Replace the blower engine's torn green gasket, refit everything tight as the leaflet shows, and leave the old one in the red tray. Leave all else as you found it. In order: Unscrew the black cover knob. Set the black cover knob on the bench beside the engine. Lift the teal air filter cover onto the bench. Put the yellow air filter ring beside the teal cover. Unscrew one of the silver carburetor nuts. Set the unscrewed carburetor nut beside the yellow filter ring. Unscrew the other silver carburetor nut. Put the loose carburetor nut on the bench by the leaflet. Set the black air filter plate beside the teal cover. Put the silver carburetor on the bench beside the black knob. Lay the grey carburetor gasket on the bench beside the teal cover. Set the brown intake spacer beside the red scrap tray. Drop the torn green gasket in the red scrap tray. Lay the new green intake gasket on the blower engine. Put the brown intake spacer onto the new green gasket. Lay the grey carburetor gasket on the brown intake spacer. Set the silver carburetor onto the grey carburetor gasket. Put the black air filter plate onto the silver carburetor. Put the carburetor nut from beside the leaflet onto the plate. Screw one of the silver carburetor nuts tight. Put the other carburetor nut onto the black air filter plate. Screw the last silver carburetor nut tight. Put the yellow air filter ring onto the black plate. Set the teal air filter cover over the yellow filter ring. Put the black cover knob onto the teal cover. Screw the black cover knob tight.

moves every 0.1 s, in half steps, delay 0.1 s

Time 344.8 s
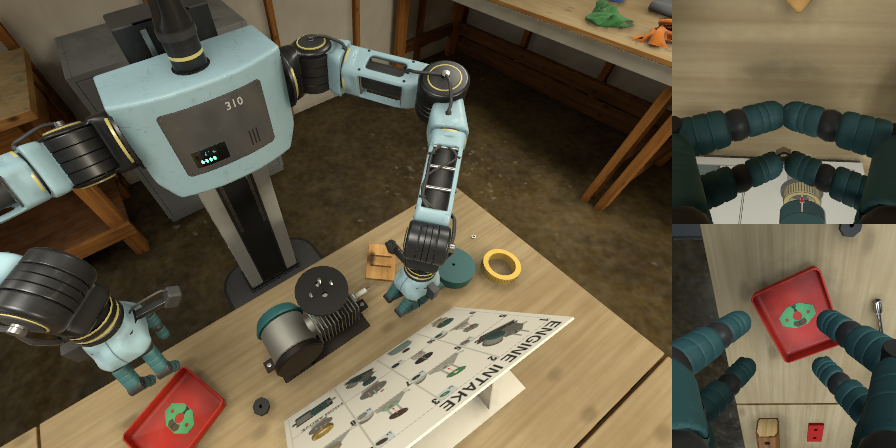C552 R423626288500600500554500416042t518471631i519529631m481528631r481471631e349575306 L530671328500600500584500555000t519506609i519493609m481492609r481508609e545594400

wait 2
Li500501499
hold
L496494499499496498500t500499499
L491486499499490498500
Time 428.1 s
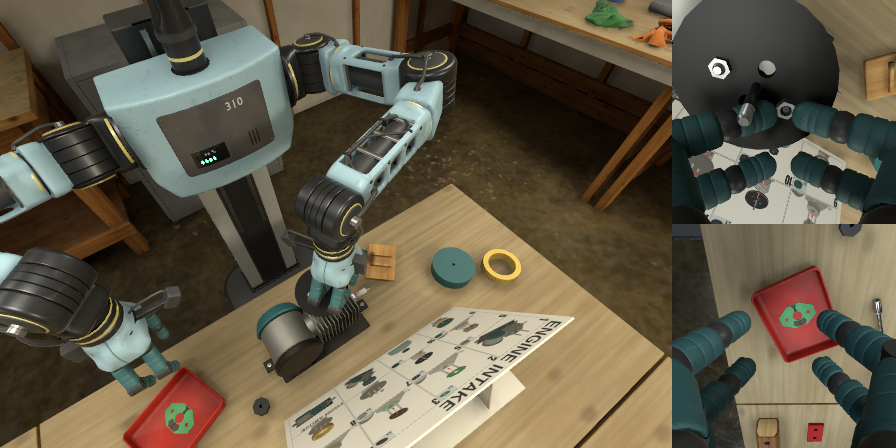C552 R423626288500600500554500416042t518471631i519529631m481528631r481471631e349575306 L493634318500600500537500593007t519512609i519489610m481488609r481512609e534579383

L500498525500354500500i500499499
L493498525500350500500
L488498523500350500500
L483498520500348500500e499484504
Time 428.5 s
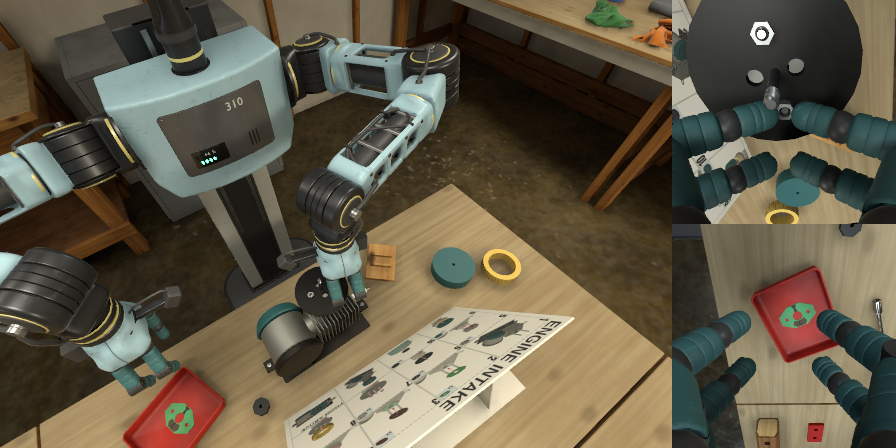C552 R423626288500600500554500416042t518471631i519529631m481528631r481471631e349575306 L493634322500600500460500592007t519512609i519489609m481488609r481512609e535577386

L480498517500350500500e496480501
L479498513500350500500e492480496
L480500509500366500500e492486494
L487500506500410500500
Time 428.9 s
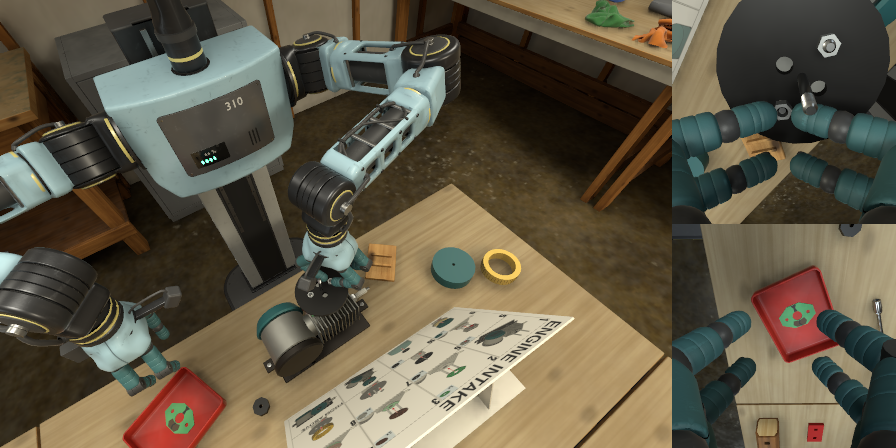C552 R423626288500600500554500416042t518471631i519529631m481528631r481471631e349575306 L490634324500600500405500531007t519512609i519488609m481488609r481512609e535574386

L493500504500454500500
hold
hold
hold
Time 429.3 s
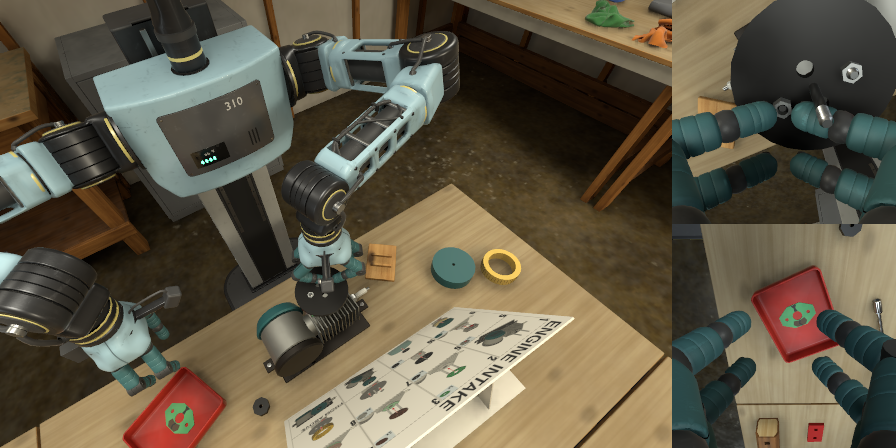C552 R423626288500600500554500416042t518471631i519529631m481528631r481471631e349575306 L489634325500600500400500491007t519512609i519488609m481488609r481512609e535573386

Lt500497500i500503500m500503500r500496500
L503500501500502500500t500495500i500505500m500504500r500495500
Lt500495500m500504500r500495500
L503500503500510500500t500495500i500499500m500505500r500495500
L509500501500548500500t500501500m500504501
